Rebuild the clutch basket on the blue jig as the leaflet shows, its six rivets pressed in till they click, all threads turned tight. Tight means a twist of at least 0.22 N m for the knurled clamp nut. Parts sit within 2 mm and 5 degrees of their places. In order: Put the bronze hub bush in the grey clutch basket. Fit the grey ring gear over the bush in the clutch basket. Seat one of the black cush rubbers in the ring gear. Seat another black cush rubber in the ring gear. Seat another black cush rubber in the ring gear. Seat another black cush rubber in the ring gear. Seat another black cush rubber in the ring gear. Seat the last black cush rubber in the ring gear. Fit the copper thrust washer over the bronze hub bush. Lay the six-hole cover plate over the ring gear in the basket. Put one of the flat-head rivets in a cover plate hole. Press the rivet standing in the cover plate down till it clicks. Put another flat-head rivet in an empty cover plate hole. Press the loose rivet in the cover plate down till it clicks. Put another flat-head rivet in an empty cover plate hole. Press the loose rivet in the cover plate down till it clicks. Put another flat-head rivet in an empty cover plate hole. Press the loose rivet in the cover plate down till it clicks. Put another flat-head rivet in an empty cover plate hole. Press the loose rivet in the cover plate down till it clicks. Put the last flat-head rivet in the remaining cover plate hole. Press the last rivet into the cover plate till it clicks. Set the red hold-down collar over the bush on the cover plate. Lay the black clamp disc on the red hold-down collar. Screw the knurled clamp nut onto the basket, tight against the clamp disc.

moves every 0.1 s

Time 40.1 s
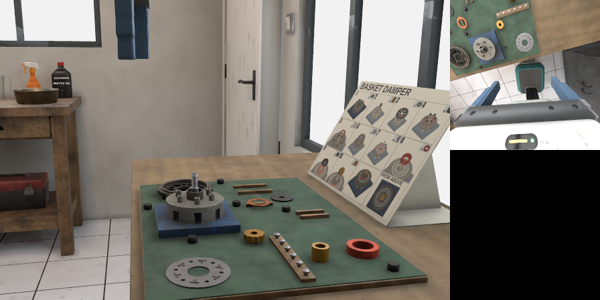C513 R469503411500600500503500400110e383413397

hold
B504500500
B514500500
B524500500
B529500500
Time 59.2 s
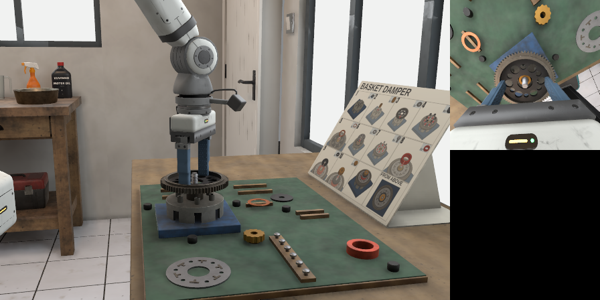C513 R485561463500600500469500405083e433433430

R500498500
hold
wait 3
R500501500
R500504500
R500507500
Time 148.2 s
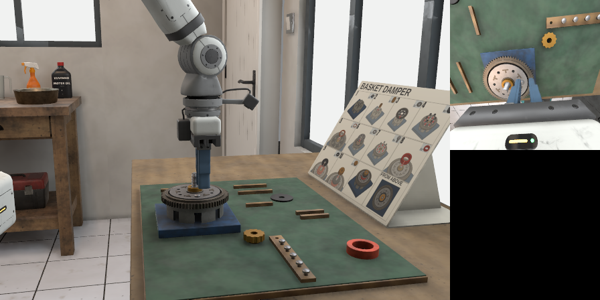C513 R490561453500600500520500402016e436433424

R520500488500486500500
R518503490500482500500
R518504490500481500500
R518505490500481500500
R518505489500481500500
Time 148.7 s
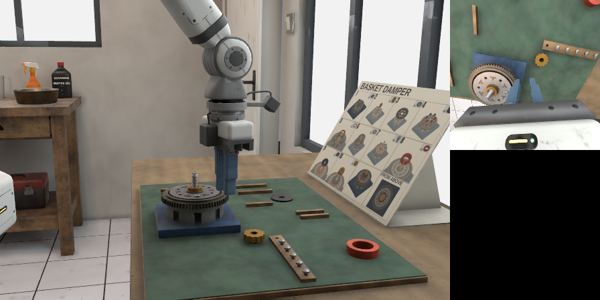C513 R501562447500600500550500413020e442436422

R518506490500481500500
R518506490500482500500
R517506490500482500500
R518506489500481499500
R518506489500481499500
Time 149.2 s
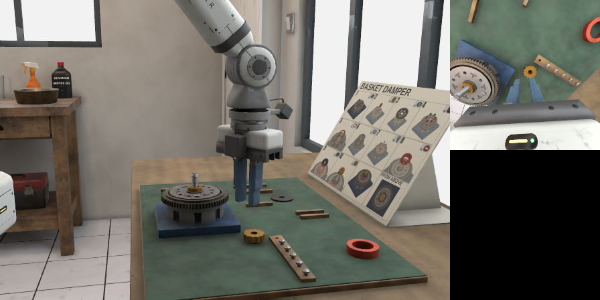C513 R511565441500600500576500436020e448441420

R518506490500481500500
R517506490500481500500
R517507490500482500500
R518508490500485499500
R518510490500489499500
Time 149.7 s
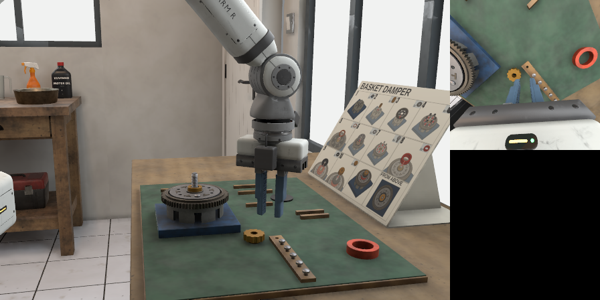C513 R520569436500600500593500464020e455447417

R514512492500494500500
R508512495
R503507498
hold
hold
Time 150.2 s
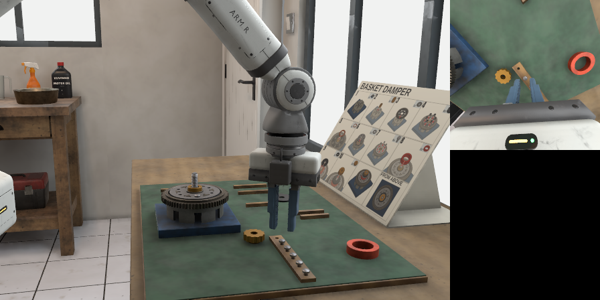C513 R524573434500600500595500469020e459451417

hold
R500500500
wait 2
R500505500
R500511500
R500514500
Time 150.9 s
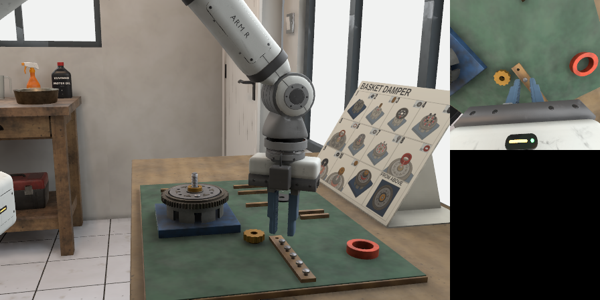C513 R524576434500600500595500469020e460453417

R500513500
R500507500
hold
hold
R499500500500500500480
hold
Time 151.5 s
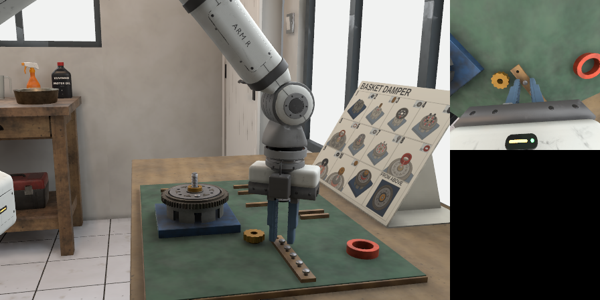C513 R524579434500600500595500469020e461454417

hold
hold
hold
hold
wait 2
R500493500
